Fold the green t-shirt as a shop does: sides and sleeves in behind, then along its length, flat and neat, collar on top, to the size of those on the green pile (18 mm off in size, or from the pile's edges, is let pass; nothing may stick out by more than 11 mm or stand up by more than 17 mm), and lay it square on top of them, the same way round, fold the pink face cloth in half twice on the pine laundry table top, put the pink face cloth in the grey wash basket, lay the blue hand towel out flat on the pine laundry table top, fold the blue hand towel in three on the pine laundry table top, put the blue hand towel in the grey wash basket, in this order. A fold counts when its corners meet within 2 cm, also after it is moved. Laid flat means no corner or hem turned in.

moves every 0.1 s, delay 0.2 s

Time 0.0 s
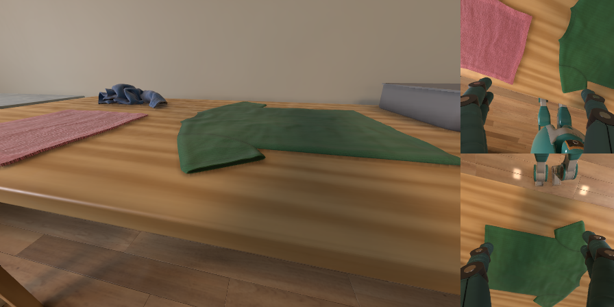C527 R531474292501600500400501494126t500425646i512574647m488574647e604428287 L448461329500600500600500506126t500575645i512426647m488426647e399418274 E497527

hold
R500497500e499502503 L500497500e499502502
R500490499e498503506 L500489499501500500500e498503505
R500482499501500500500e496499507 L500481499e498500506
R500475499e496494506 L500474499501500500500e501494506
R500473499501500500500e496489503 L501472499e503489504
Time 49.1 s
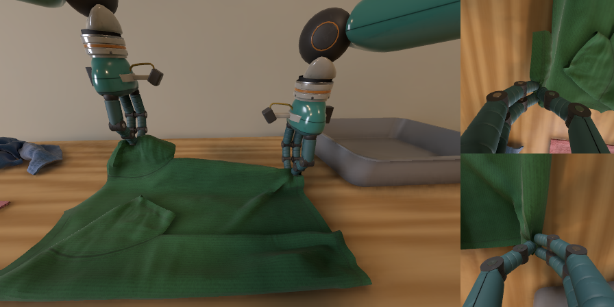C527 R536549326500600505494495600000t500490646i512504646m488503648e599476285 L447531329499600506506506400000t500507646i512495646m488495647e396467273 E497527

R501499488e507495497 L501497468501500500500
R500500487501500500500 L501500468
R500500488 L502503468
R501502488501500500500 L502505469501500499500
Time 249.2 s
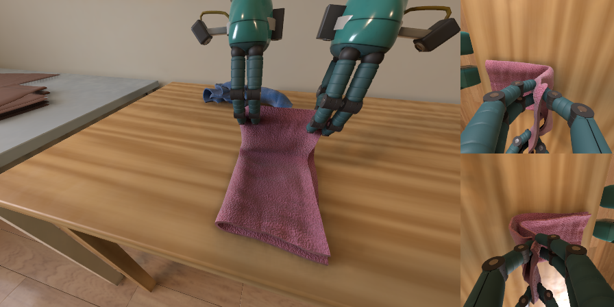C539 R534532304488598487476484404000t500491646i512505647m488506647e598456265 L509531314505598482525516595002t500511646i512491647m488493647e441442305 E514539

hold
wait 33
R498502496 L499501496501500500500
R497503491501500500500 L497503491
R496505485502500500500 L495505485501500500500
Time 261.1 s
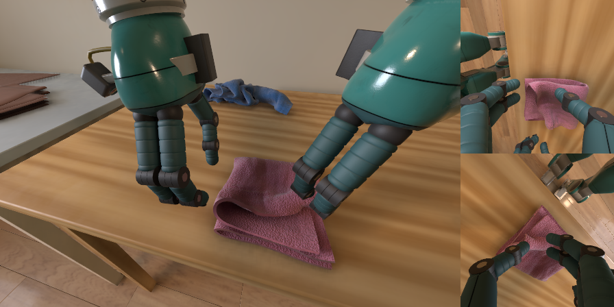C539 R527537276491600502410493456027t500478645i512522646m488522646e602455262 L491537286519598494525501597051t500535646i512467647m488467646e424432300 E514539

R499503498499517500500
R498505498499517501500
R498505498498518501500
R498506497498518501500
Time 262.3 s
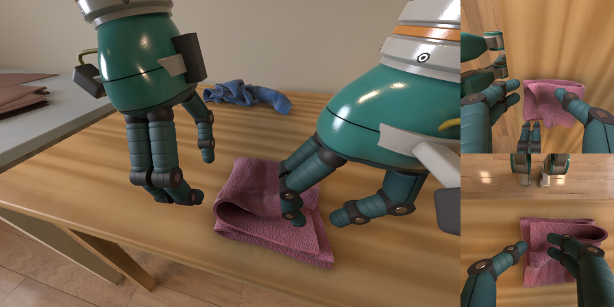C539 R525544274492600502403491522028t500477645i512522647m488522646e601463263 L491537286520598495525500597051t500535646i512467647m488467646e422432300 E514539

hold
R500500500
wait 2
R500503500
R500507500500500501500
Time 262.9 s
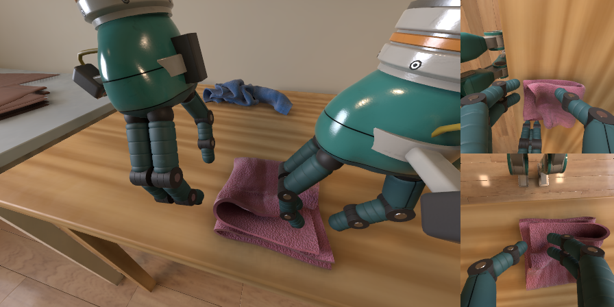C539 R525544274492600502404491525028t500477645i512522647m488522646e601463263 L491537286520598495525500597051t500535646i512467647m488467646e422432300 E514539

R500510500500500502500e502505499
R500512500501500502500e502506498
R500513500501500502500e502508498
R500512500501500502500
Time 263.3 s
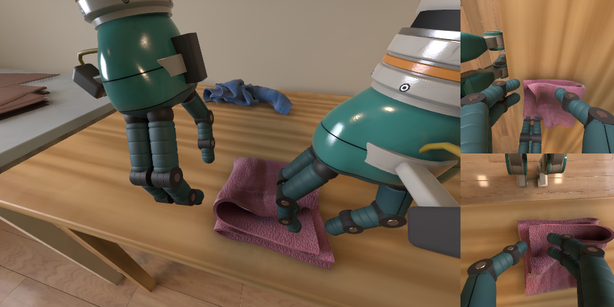C539 R525548274490599503404489525028t500477645i512522647m488522646e602465263 L491537286520598495525500597051t500535646i512467647m488467646e422432300 E514539

R500511500500500502500 L500501500
R500508500
R500505499
hold
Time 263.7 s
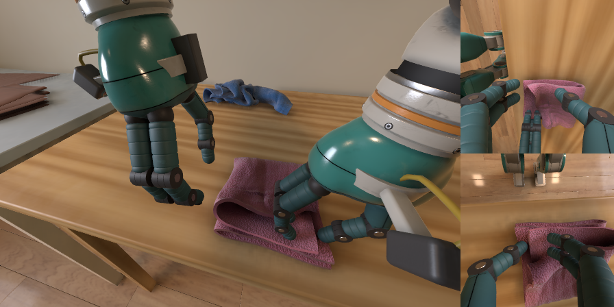C539 R525553274487599503404487525028t500477645i512522646m488522646e602469262 L491537286520598495525500597051t500535646i512467647m488467646e422432300 E514539

Rm500501500
Ri500501500
Rt500503500i500496500m500496500
R501501500501500501500t500504500i500495500
R502501499501500502500t500504500
R504501499500500502500t500504500i500495500m500495500
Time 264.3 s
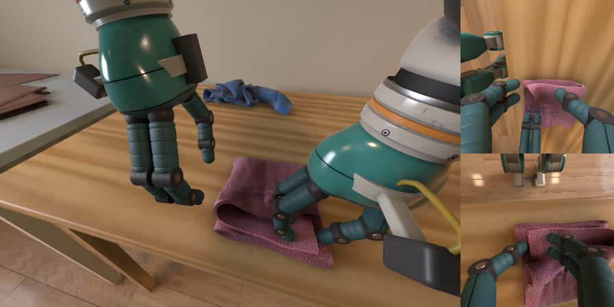C539 R525553274486599504404486525024t500479645i512520647m488520646e603469262 L491537286520598495525500597051t500535646i512467647m488467646e423432300 E514539

R504501499500500502500t500504500i500495500m500495500
R504502499500500502500t500502499i500497499m500498499
R504502499501500502500t500507498i500493498m500494498
R503501499t500511496i500489496m500490497
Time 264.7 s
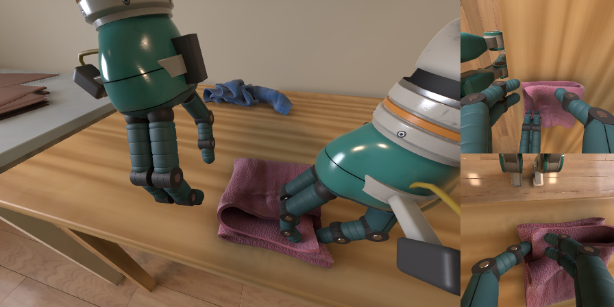C539 R526553273483599504405483525017t500483645i512517647m488517647e606469260 L491537286520598495525500597051t500535646i512467647m488467646e423432300 E514539

R502501499500500501500t500511496m500490497
Ri500491497
Rt500505499i500495499
Rt500503500i500497500m500497500
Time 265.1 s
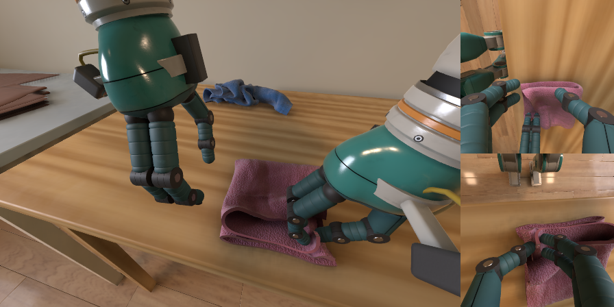C539 R527553273481598505405481524003t500490642i512510644m488511645e607469258 L491537286520598495525500597051t500535646i512467647m488467646e423432300 E514539

Rt500501500i500499500m500498500
Rt500500501i500499500
Rt500499500i500500501m500499500
Rt500499501
R500499500t500496501i500503501m500502501
R500498500t500491502i500509501m500508501
R501498500t500488501i500513501m500511501
R501497500t500488501i500512501m500511501
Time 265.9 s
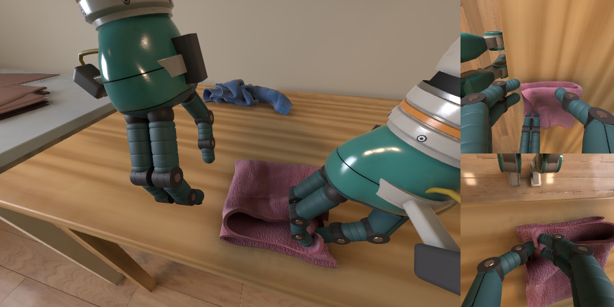C539 R527553273481598505405481524006t500488644i512510646m488512646e607469258 L491537286520598495525500597051t500535646i512467647m488467646e423432300 E514539

R501497500t500490500i500510500
R502496500t500493500i500504500m500503500
R501492500499500498500t500498500i500501500
R499488500499500496500t500501500
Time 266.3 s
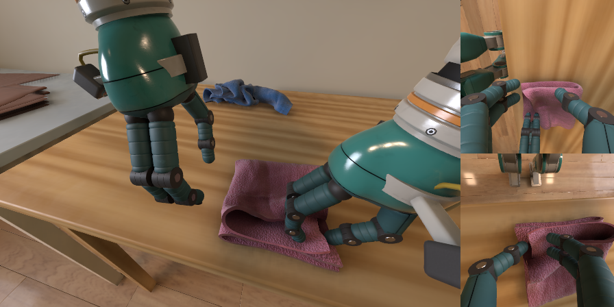C539 R527551273481598505405481524032t500474645i512524647m488523647e608468258 L491537286520598495525500597051t500535646i512467647m488467646e423432300 E514539

R497486501499500495500t500503499i500498499m500497499
R498486500499500495500t500507498i500494498m500493498
R498486500499500496500t500501500i500498500m500499500
R498487500499500496500t500504500i500496500m500497500
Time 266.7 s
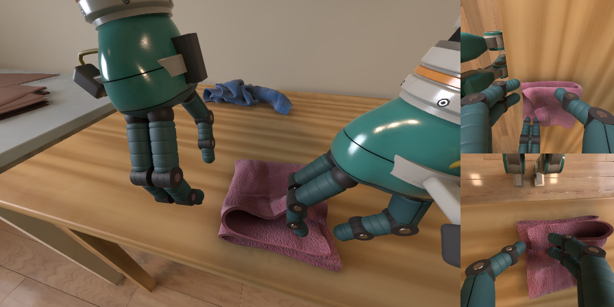C539 R527546273488599503404488524028t500476644i512522646m488521646e605463261 L491537286520598495525500597051t500535646i512467647m488467646e423432300 E514539

R499492500t500498501i500503501m500504501
Rt500498501
hold
hold
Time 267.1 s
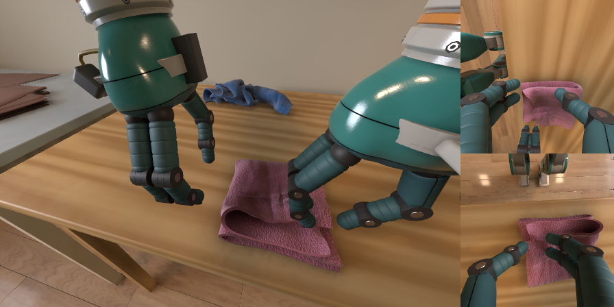C539 R527542273492600503403491525026t500477645i512521646m488521646e603461262 L491537286520598495525500597051t500535646i512467647m488467646e423432300 E514539

Lt500499500i500501500m500501500
R502500501500500502500 L501500498499500500500t500491500i500509500m500509500
R504499501501500505500 L502500496498500500500t500488500i500512500m500512500
R507499500502500507500 L504500494496500501500t500488500i500512500m500512500
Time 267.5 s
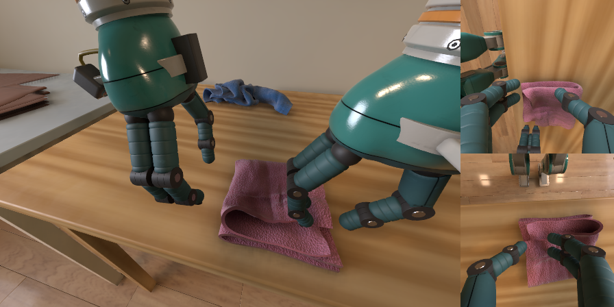C539 R527542273489599503404489524029t500476645i512523646m488522646e604461261 L491537285520598494525501597043t500531646i512471647m488471647e423432300 E514539

R509499500503500510500 L506501492495501501500t500497499i500502499m500502499
R510499501503500512500 L507501490494501501500t500493498i500506499m500505499
R511499502503500514500 L508501489493500502500t500498500i500502500m500501500
R511499502504500514500 L510502489493501502500t500493498i500506499m500506499
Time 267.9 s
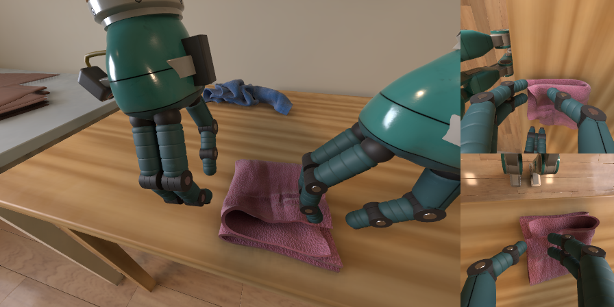C539 R530541273476597506406476524029t500476645i512523646m488522646e613462252 L493537282519597487526508596028t500523645i512478646m488478646e425433301 E514539

R510500502504500514500 L510503490493501502500t500491497i500507498m500508498
R508501502504499514500 L511503490493501502500t500500501i500501500m500500501
R508501503504500514500 L511503490493501502500t500498500i500502500m500502500
R507501504503500514500 L512504491493500501500t500506503i500496502m500496502
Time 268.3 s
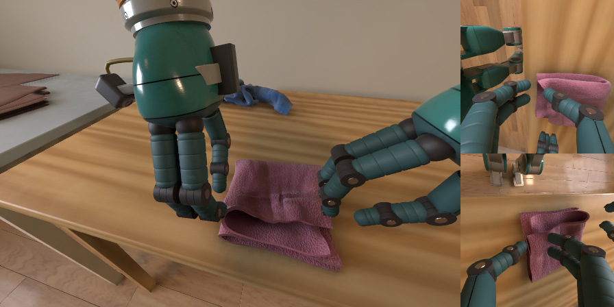C539 R534541275454588512415452521029t500476645i512523646m488522646e624464238 L498538276515596475527520594015t500516644i512484645m488483646e430437303 E514539

R507502505503500515500 L512505491494500501500i500497501
R506503505504500515500 L512505491495501501500
R506503505504500514500 L513507491495501501500m500499500
R506505505504500514500 L515512492e521510503
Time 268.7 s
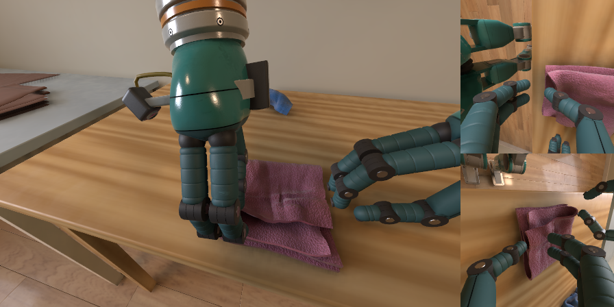C539 R536542277436575516428434519029t500476645i512523646m488522646e629466228 L504540272513593467527529592022t500520646i512481647m488481647e435442305 E514539

R505506504504500513500 L515517492
R504507502504500512500 L510517495
R501507502503500510500 L505516498
R497510501502499505500e498516497 L501513499
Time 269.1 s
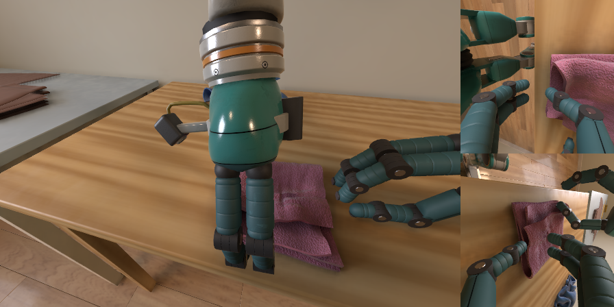C539 R538544278423560520442420515029t500476645i512523646m488522646e631474220 L509547270512593465527531591023t500521646i512481647m488481647e444447306 E514539

R495512501e497509504 L500510500
R496509501500500500500e498505504 L500506501
hold
Lt500501500
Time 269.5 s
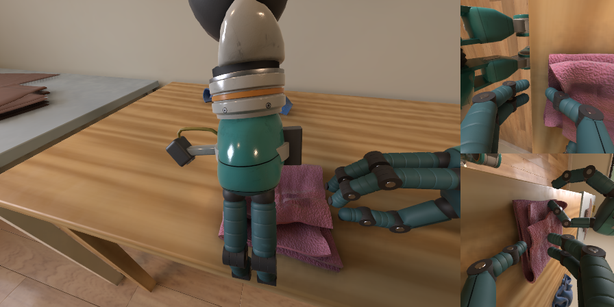C539 R537548279421558520444418514029t500476645i512523646m488522646e631480220 L509551269513593465527531591022t500520646i512481647m488481647e446450306 E514539

hold
R499500500
R496500501
R492500502
R490500502 L500501500t500502500
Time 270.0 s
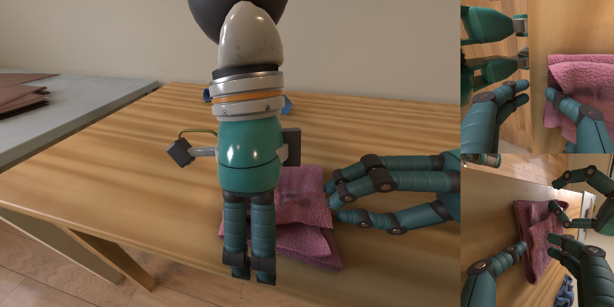C539 R536548279421558520444418514029t500476645i512523646m488522646e630480220 L509551270513593465527531591022t500520645i512481647m488481647e445450306 E514539

R490500502
R490500502
R491500502 L500502500t500502501
R495500501
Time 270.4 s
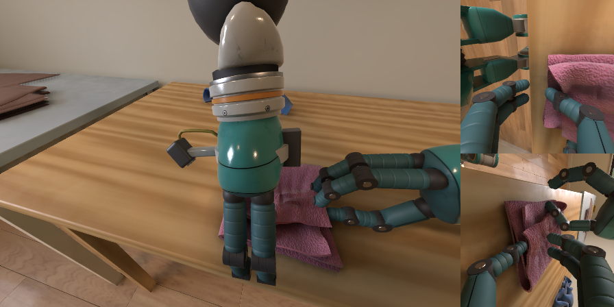C539 R531548280421558520444418514029t500476645i512523646m488522646e629480224 L509551270513593465527531591022t500520645i512481647m488481647e446450306 E514539

hold
Lt500503501
hold
R499499500
R498499501 Lt500503502
R496499501
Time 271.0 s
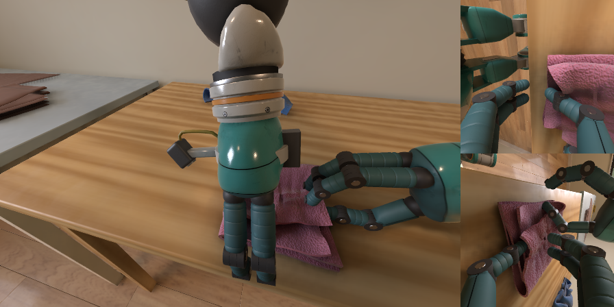C539 R530548280421558520444418514029t500476645i512523646m488522646e628480226 L509551270513593465527530591022t500520645i512481647m488481647e446450306 E514539

R495500501 Lt500504502
R495499501
L500501499
R499500500
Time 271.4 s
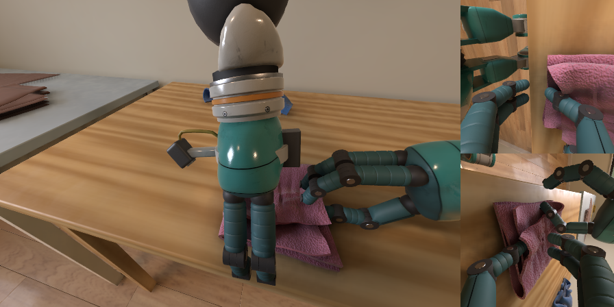C539 R528547280421558520444418514029t500476645i512523646m488522646e628480228 L509551270513593465527530591022t500520646i512481647m488481647e446450306 E514539

Lt500504501
hold
Rt500504500i500496500m500496500
R501500500t500505500
R502499500i500496500m500495500
R503499499t500505500i500496500m500495500
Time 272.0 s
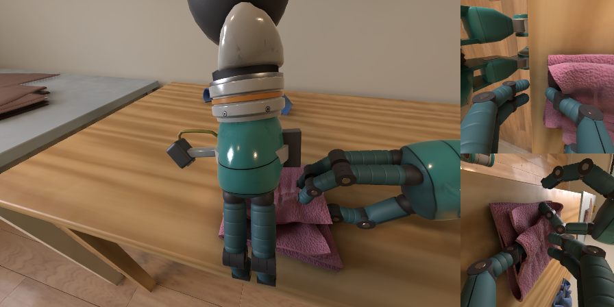C539 R528547280421558520444418514025t500478645i512521646m488520646e628480228 L509551269513593465527530591023t500521646i512481647m488481647e446450306 E514539

R503500499t500505500i500496500m500496500
R503500499t500505500i500496500m500495500
R503500500t500505500i500496500m500495500 Lt500504500
R503501500t500505500i500496500
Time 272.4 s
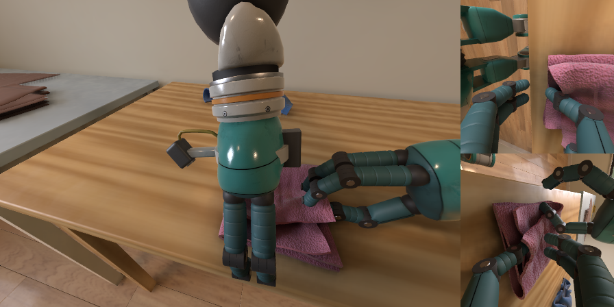C539 R529547280421558520444418514016t500483645i512517646m488516646e628480226 L509551269513593465527530591023t500521646i512481647m488481647e446450306 E514539

R503502500t500505500i500496500m500495500
R502503499t500505500i500496500m500495500
R502503499t500505500i500496500m500495500
R501502500t500505500i500495500m500495500
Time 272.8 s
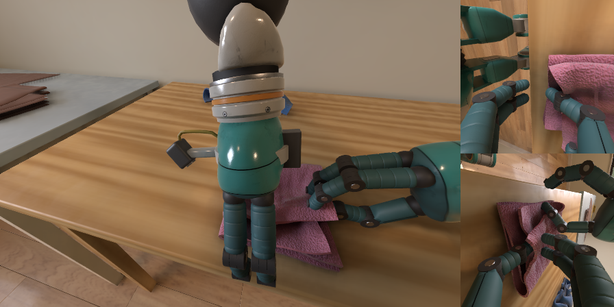C539 R530548280421558520444418514005t500489645i512513646m488511647e629481225 L509551269513593465527530591023t500521645i512481647m488481647e446450306 E514539

R501501500t500505500i500495500m500495500 Lt500503502
Rt500506500i500495500m500493500
Rt500502499i500494500m500492499
Ri500493499m500491498
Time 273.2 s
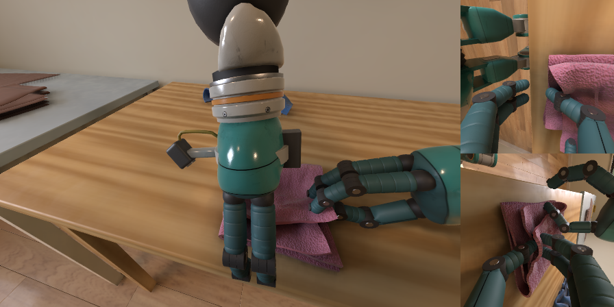C539 R531548280421558520444418514001t500491647i512510648m488509648e629481225 L509551269513593465527530591023t500521645i512481647m488481647e446450306 E514539

Ri500492499m500496498
Rt500507497i500496498m500494497
Rt500511496i500494497m500492496
Rt500514495i500493496m500489496
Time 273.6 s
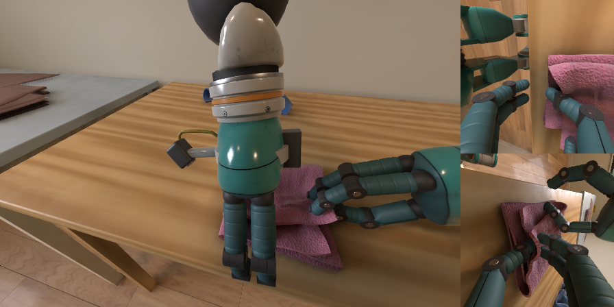C539 R531548280421558520444418514001t500489647i512507648m488507648e629481225 L509551269513593465527530591023t500521646i512481647m488481647e446450306 E514539

Rt500515494i500491496m500488495
Rt500514494 Lt500503501
R500499498i500491496
R499498496m500488495
R499497494e501494499
